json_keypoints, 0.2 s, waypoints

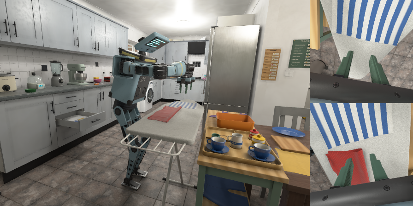R 480 -48 1022, 0 0 -100, 100 0 0, 36. L 481 218 1023, 0 1 -100, -100 -1 0, 36. Base. Camera 734 -1431 1207, -34 92 -20, 94 35 3
{"right": {"points": [479.7, -48.5, 1141.7, 451.3, -48.2, 1021.7, 507.7, -48.1, 1021.7]}, "left": {"points": [481.0, 217.0, 1143.0, 453.3, 217.6, 1023.0, 508.9, 218.2, 1023.0]}, "base": [0.0, 0.0, 0.000]}

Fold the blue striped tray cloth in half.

{"right": {"points": [519.8, -31.6, 1112.7, 491.1, -31.6, 992.8, 547.5, -31.0, 992.6]}, "left": {"points": [520.1, 198.5, 1113.0, 492.0, 198.7, 993.1, 547.6, 199.4, 993.0]}, "base": [0.1, 0.1, 0.000]}
